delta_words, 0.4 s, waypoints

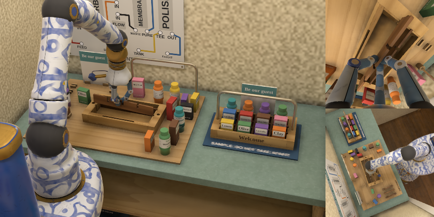R -192 1003 1451, -5 100 5, 31 -3 95, 1, tips 0 -12 146, 4 4 146, -6 4 144. Base. Camera 1091, -2 58 81, 100 3 0

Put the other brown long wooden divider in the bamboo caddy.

R right 1 down 5 away 1 tipaway 0 open 19t500522487i475484478m524486481
